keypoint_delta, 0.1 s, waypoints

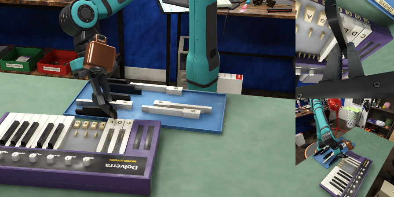R -119 557 1009, 29 87 -40, 83 -2 56, 10. Camera 660, 0 48 88, 100 1 0

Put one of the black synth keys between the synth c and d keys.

R552497449449497491439498461
